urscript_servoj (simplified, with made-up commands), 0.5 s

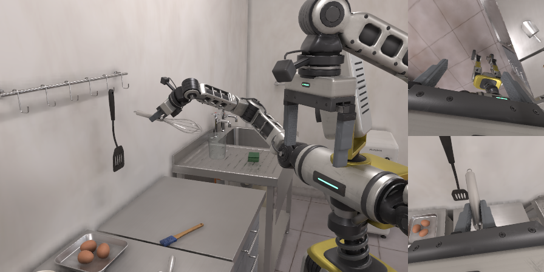R joints 14 108 9 95 -116 81 41, 412 -624 424, 49 -66 -58, -69 -70 21, 19. L joints 166 19 -144 61 -26 115 -159, 376 223 540, 0 0 -100, 0 -100 0, 110. Torso joints 484. Camera 760 646 719, -39 -88 -28, -91 40 -1
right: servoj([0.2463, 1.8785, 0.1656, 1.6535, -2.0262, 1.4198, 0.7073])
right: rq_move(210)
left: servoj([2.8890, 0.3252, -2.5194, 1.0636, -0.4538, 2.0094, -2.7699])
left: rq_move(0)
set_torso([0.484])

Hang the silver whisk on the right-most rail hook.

right: servoj([0.0475, 2.0887, 0.3968, 1.1904, -1.6849, 1.3479, 0.5172])
right: rq_move(255)
left: servoj([2.8898, 0.3249, -2.5186, 1.0648, -0.4528, 2.0094, -2.7682])
